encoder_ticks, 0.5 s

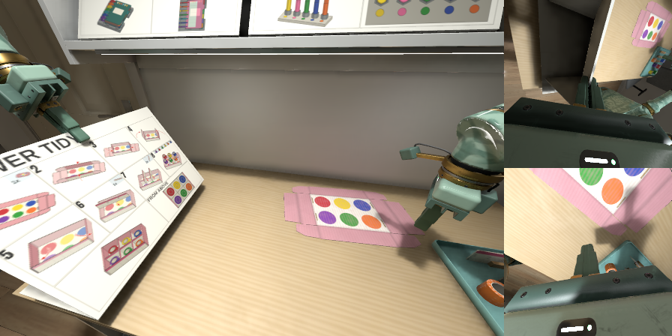R joints 120 56 -94 102 -120 118 -48, 532 -295 937, 1 0 -100, 81 -58 0, 0. L joints 149 71 -107 73 -110 146 -43, 475 446 1095, 0 -50 -87, 0 -87 50, 3. Torso joints 187. Base. Camera 224 18 1238, 82 17 -55, 21 -98 0
3417,2680,976,3205,680,3387,1507,0,3741,2856,829,2881,798,3708,1554,3,187,0,0,2048

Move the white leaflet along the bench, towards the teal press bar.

3363,2621,1004,3144,655,3372,1739,0,3705,2887,806,2841,784,3680,1480,0,187,0,0,2048
